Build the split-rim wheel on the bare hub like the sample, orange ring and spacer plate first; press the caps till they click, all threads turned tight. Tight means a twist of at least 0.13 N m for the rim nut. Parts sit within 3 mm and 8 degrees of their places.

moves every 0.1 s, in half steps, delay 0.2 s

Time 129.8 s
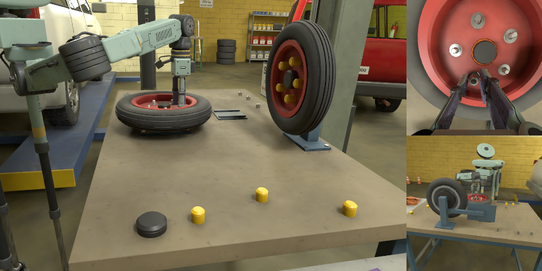C521 R480561497500600500465500594025e431520425

R500500500500500500500
hold
R500500500500500500488
hold
hold
hold
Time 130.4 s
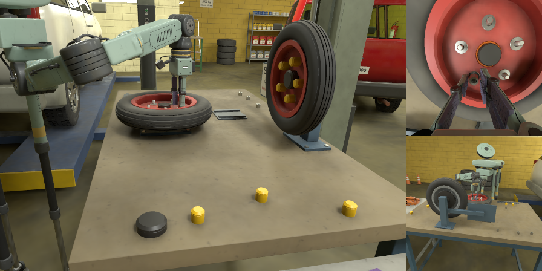C521 R480561497500600500457500590023e431521425

R500500500500500500493
hold
R500500500500508500504
R500500500500546500500
R500500500500584500500
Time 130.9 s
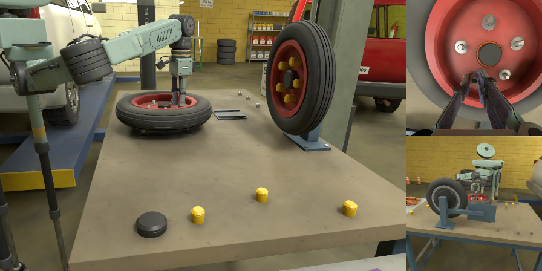C521 R480561497500600500457500590016e431521425

R500500500500602500500
R500500500500606500500
R500500500500606500500e486462504
R500500500500608500500
R500500500500606500500
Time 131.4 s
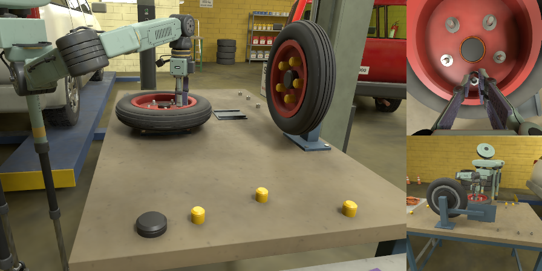C521 R480561497500600500527500596016e429516425

R500500500498606501500e495484503
R500500500498606501500e501496502
R501500502500606500500e504506499
R501500502500606500500e502504499
R500500500500606500500e499496502
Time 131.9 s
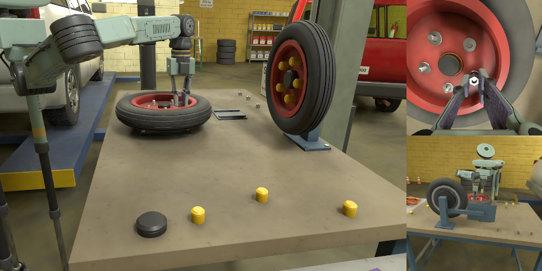C521 R480561497500600500598500518016e426509425

R500500500500606500500e502504499
R500500500500606500500
R501500502500608500500e502504501
R501500502498608501500
R501500502500606500500e502502501
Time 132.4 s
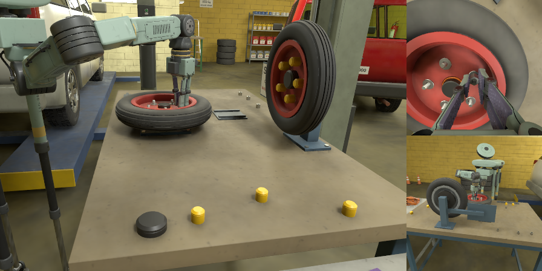C521 R480561497500600500568500427016e426509425

R500500500500606500500e501506498
R500500500500606500500e500498500
R500500500500606500500e502502501
R500500500500608500500
R500500500500608500500e502504501
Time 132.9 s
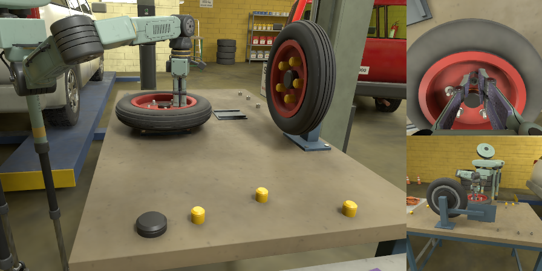C521 R480561497500600500485500401016e426509425

R500500500498606501500e502504501
R500500500498606501500e502504499
R500500500500604500500e502502499
R500500500500598500500
R500500500500564500500
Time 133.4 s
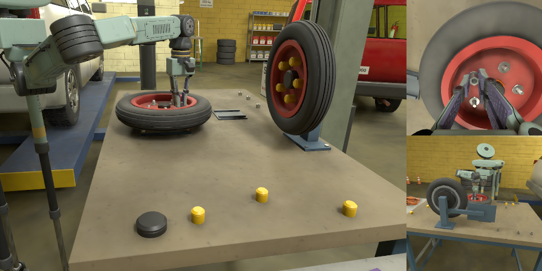C521 R480561497500600500408500460016e426509425

R500500500500522500500
hold
hold
R500500500500500500510
R500500500500500500508
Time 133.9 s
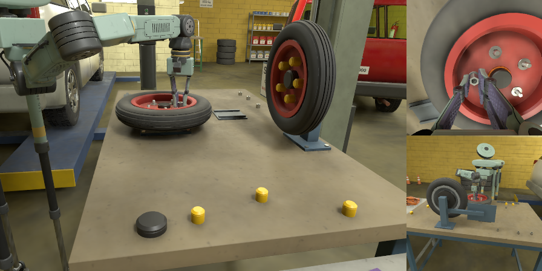C521 R480562497500600500400500507016e426507425

hold
hold
R500500500500476500500
R500500500500434500500
R500500500500404500500e513536494
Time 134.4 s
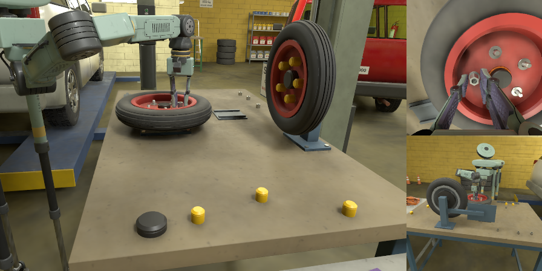C521 R480561497500600500400500505024e425507425

R500500500500394500500
R500500500500394500500
R500500500500392500500
R500502500500392500500
R501500502500394500500e504510501
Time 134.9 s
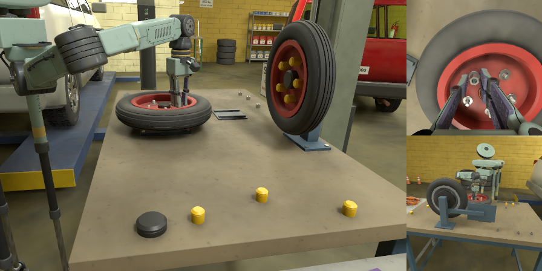C521 R480561497500600500435500424025e428515424

R501500502500394500500e500500500
R500500500500392500500
R500500500500392500500e498496499
R500500500500392500500
R500500500500394500500e500500500
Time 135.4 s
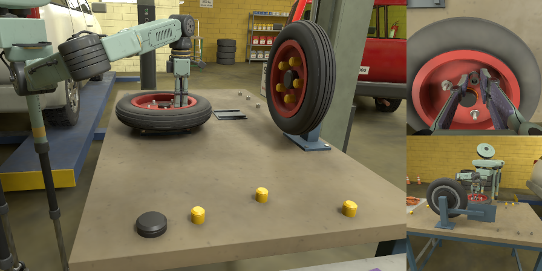C521 R480562497500600500540500408024e430518425

R500502500500394500500e496492499
R499500498500394500500
R500498500502392501500e502506499
R501500502502394501500e500498500
R500500500500392500500
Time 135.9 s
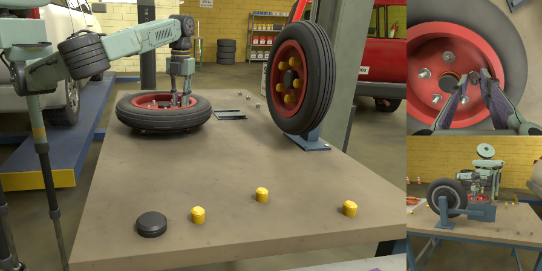C521 R480562497500600500596500474024e430518425

R500500500500394500500e498496499
R500500500500396500500e496490499
R499500498500394500500
R500500500500392500500e498498499
R500500500500392500500
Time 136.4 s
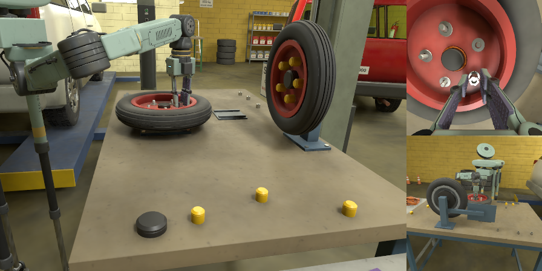C521 R480561497500600500574501567024e430518425

R500498500500394500500e501508498
R500502500502394499500e498494499
R500500500500392500500
R500500500500418500500
R501502502500460500500
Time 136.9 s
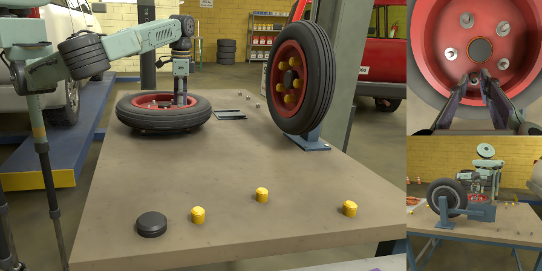C521 R480561497500600500472500596025e430519424

R500500500
hold
hold
R500500500500502500488
hold
R500500500
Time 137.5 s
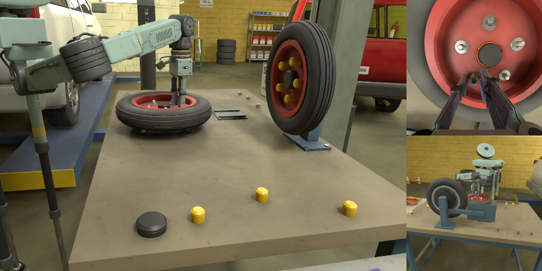C521 R480562497500600500456500590025e431520424

hold
R500500500500500500493
hold
hold
hold
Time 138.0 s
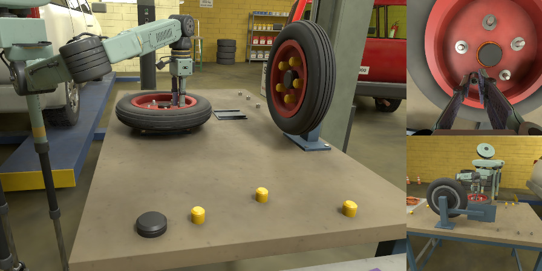C521 R480561497500600500456500590017e430520424

R500500500500524500500
R500500500500566500500e492478500
R500500500500596500500
R500500500500606500500
R500500500500608500500
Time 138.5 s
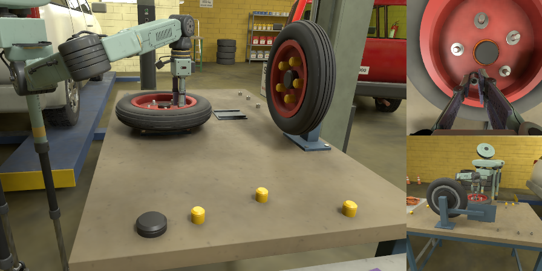C521 R480562497500600500478500597016e430518424

R500500500500604500500
R500500500500606500500
R500500500500608500500e494486502
R500500500500608500500
R500500500500606500500e502502501
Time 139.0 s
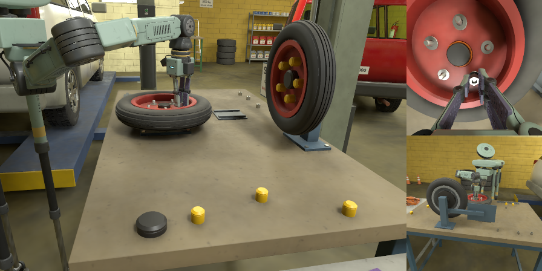C521 R480562497500600500570500572016e427510425

R500500500498606501500e504506501
R500500500498604501500e503500503
R500500500500606500500e500502500
R500500500500608500500
R500500500500606500500e502504499
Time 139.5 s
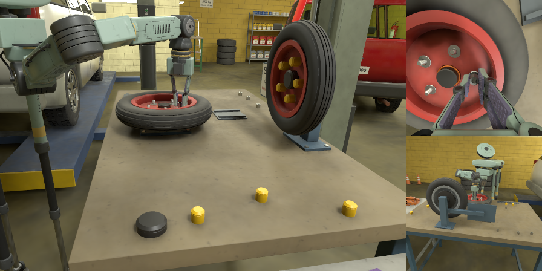C521 R480562497500600500598500480016e426509425

R500500500500606500500
R500500500500608500500e502504499
R500500500498608501500e502502501
R500500500498608501500e500500500
R500500500500608500500e500500500
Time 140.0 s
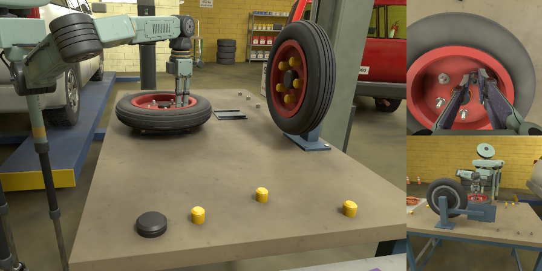C521 R480562497500600500535500406016e426509425

R500500500500608500500e499494502
R500500500500606500500e502502501
R500500500500606500500e502502501
R500500500498608501500e504508501
R500500500498606501500
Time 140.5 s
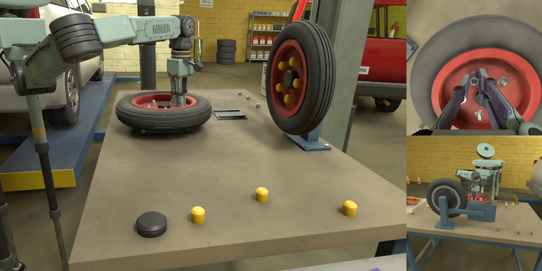C521 R480562497500600500439500421016e426509425

R500500500500608500500e493478506
R500500500500582500500
R500500500500540500500
R500500500500510500500
hold
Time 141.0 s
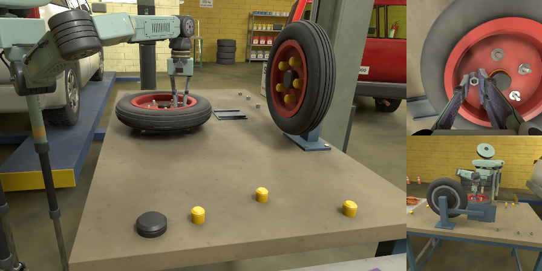C521 R480562497500600500400500503016e425506426

hold
R500500500500500500510
R500500500500500500508
hold
hold
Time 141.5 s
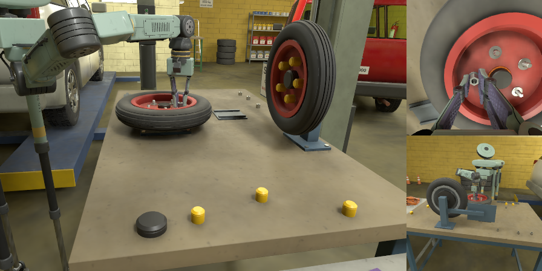C521 R480562497500600500400500508020e425506426

R501500502500476500500
R501500502500432500500
R500500500500402500500
R500500500500396500500
R500500500500394500500e515538496
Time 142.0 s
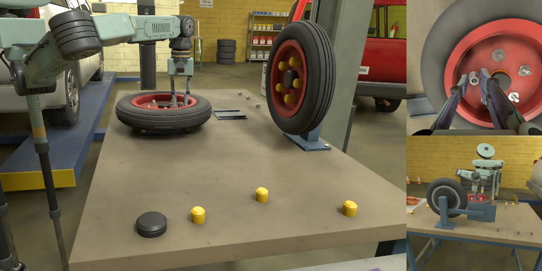C521 R480562497500600500401500483024e426508425

R500502500500394500500
R500502500500392500500
R500500500500394500500
R500498500500396500500e502508499
R500500500500392500500e500500500
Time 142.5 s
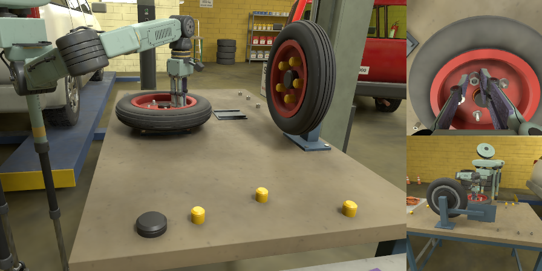C521 R480562497500600500470500405024e430518424

R500500500500392500500
R500502500500394500500e498494501
R500502500500396500500
R500498500500394500500e501498502
R500500500501392502500e498492501
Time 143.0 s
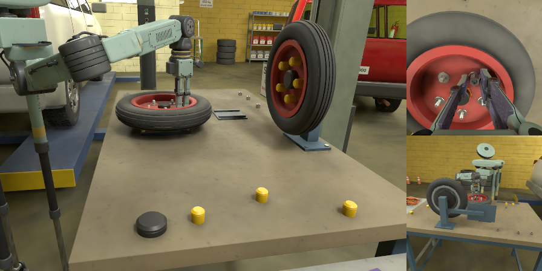C521 R480562497500600500557500418024e430518424

R500500500500394500500
R500500500502394499500e502508499
R500500500502392499500e498496501
R500500500500392500500
R498500501500394500500e498496499
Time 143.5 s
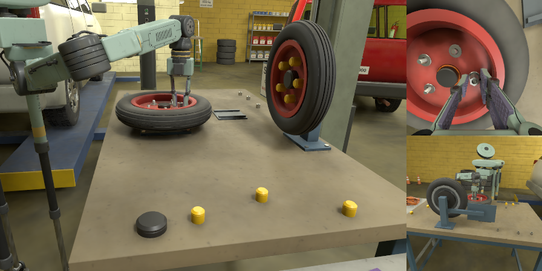C521 R480562497500600500600500503024e430519424

R500502500500394500500e498494501
R500498500500394500500
R500500500500394500500e500500500
R502500499500392500500e498494501
R500498500500394500500
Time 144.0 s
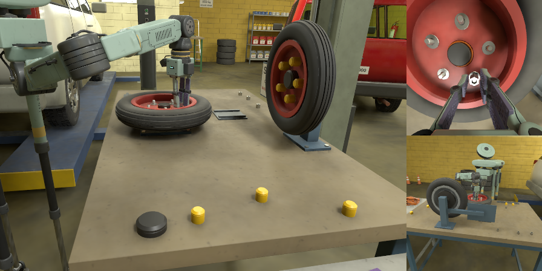C521 R480562497500600500542500591024e430519424

R500500500500392500500e498496499
R500502500500416500500
R500500500500460500500
hold
R500500500
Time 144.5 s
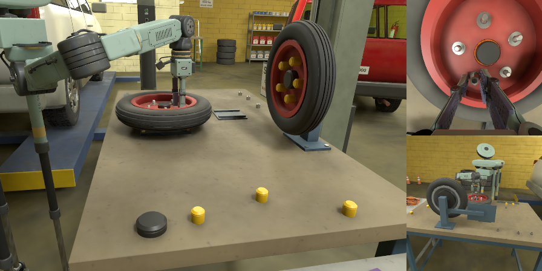C521 R480562497500600500461500592024e430518424

R500500500500500500500
hold
R500500500
R500500500500500500475
hold
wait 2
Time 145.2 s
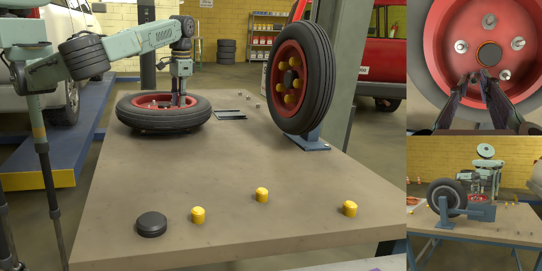C521 R480562497500600500456500590024e430519424

hold
hold
hold
hold
R498500501500524500500e494484500
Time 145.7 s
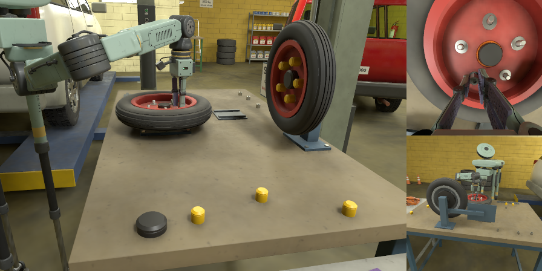C521 R480562497500600500456500590016e430519424

R498500501500564500500
R498500501500592500500
R498500501500602500500
R498500501500604500500
R498500501500602500500
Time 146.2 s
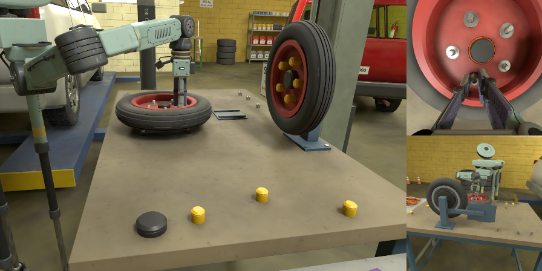C521 R480562497500600500495500600016e428514424

R498500501500604500500e497486505
R498500501498604501500e501496502
R499500502498602501500e501498502
R499500502500600500500e502502501
R501500502500602500500
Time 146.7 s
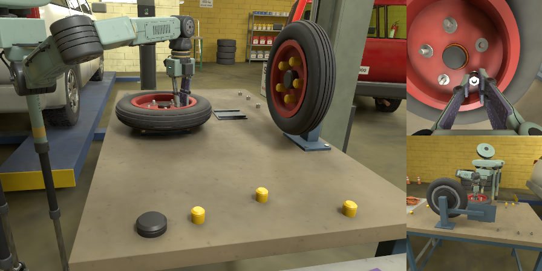C521 R480562497500600500581500559016e426509425

R501500502500602500500e502504501
R501500502500604500500
R501500502500604500500e504508499
R501500502500604500500e504506499
R501500502500604500500e502502501
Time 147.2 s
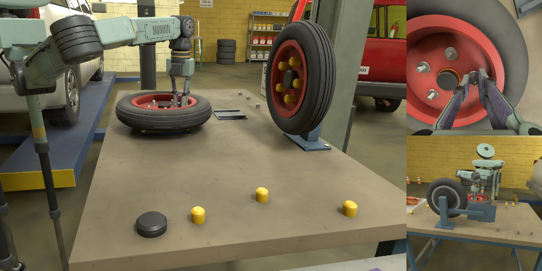C521 R480562497500600500595500468016e426509425

R501500502500602500500e502504501
R501500502500602500500
R501500502500602500500e501498502
R501500502500602500500e502502501
R501500502500604500500e502502501
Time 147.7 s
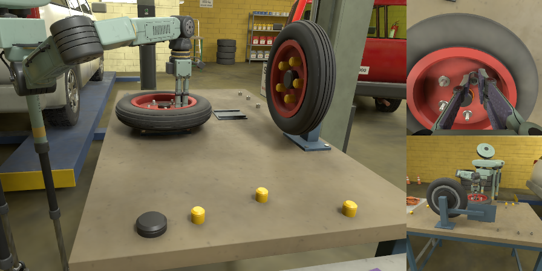C521 R480562497500600500526500404016e426509425

R500500500500604500500e502502501
R500500500500604500500e498496501
R500500500500602500500e502504501
R500500500500602500500
R500500500500602500500e505504503
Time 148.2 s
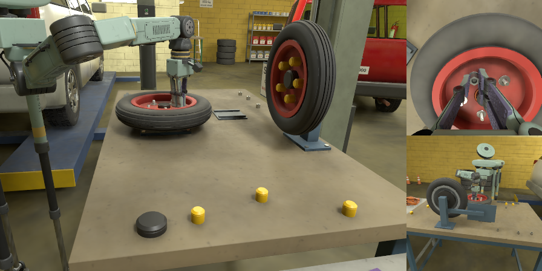C521 R480562497500600500435500424016e426509425

R500500500501590502500e506510500
R500500500501570502500
R498500501498546501500
R498500501498528501500
R498500501500514500500
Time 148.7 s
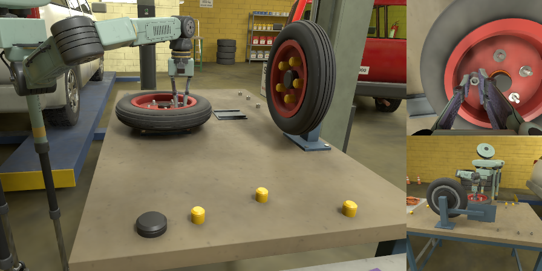C521 R481562497500600501400500497016e426509425

hold
hold
R498498501501500502510
R498498501501500502509
hold
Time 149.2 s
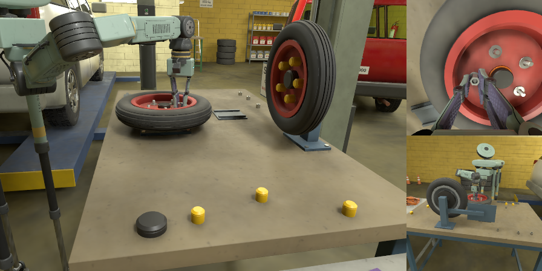C521 R481562497500600500401500511016e426508425

hold
R500502500500498500500
R500502500500486500500
R500500500500472500500
R500500500500464500500e508518498
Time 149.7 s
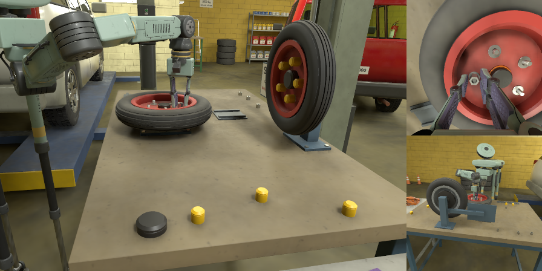C521 R480562497499600500401499510025e426508426

R500500500500464500500
R502500499500464500500
R502500499500466500500
R500500500500480500500
hold
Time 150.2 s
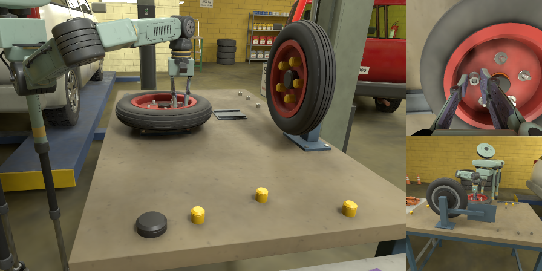C521 R480562497499600500402499479025e427511425

hold
R499500498500500500475
hold
hold
hold
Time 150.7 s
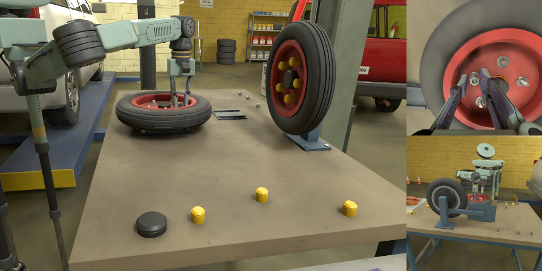C521 R480562497499600500404499471024e427512425

hold
hold
hold
hold
R500500500500502500500
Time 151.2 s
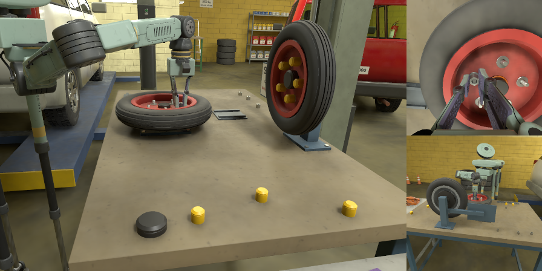C521 R480562497499600500405499470016e427512425

R500500500500506500500
R500500500500512500500
R500500500500516500500
R500500500500516500500
hold
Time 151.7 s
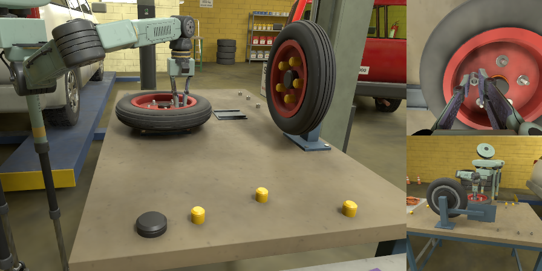C521 R480562497500600500403500475016e427512425

R500500500500506500500
hold
hold
R500500500500502500510
R500500500500502500508
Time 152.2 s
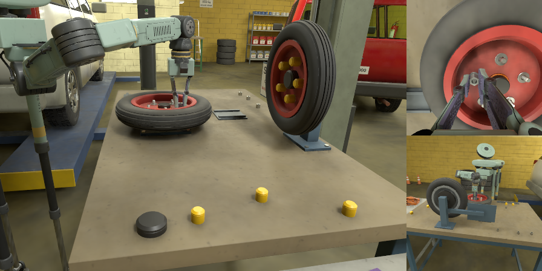C521 R480562497500600500402500480016e427511425

hold
hold
hold
hold
R501474502500490500506
R499446511500478500500
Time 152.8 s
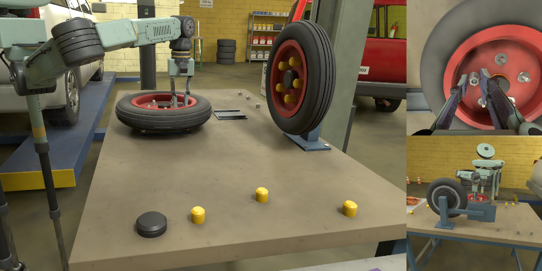C521 R480562497500600500402500480024e427511425

R489436534500464500500
R479444562500454500500
R475468583500448500500
R470490595500448500500e545506558
R468502598500450500500
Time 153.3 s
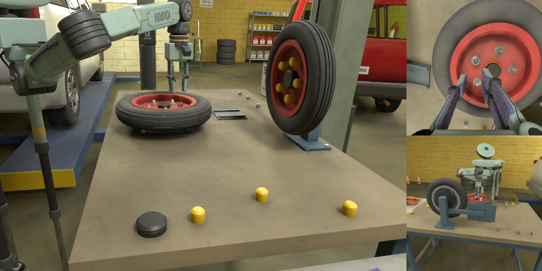C521 R477549507500600500412500452030e429507430

R469504600500448500500
R469504600500448500500
R468502598502448499500
R468502598502448501500
R470502597502448499500
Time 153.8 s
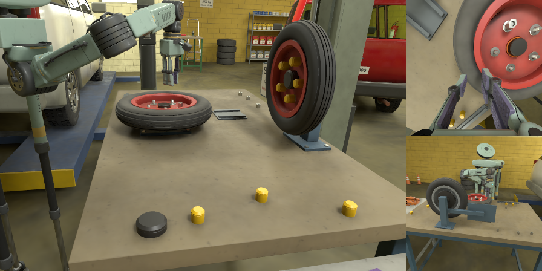C521 R469549534500600499445499416030e441507448

R470504597502448499500
R468504598500450500500
R466504598500450500500e517514593
R470506595502450499500
R473522590502448499500
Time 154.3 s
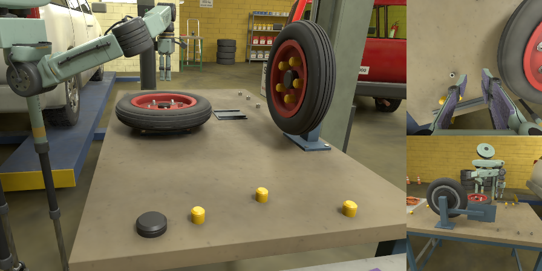C521 R460550561499600499492499400030e448509471

R474544580502448499500
R484572548502450499500
R493590521502450499500
R499578504502456499500
R500554500502466499500
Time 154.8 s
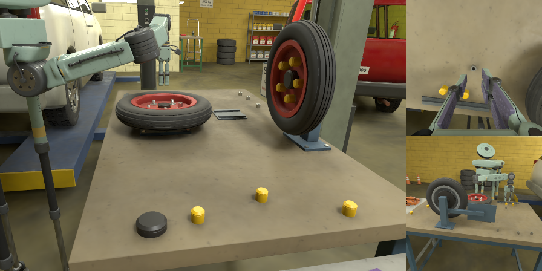C521 R454562580500600499540499408030e450516491

R500528500500482500500
R500512500501494502500
R500502500
R499500498500500500500
hold
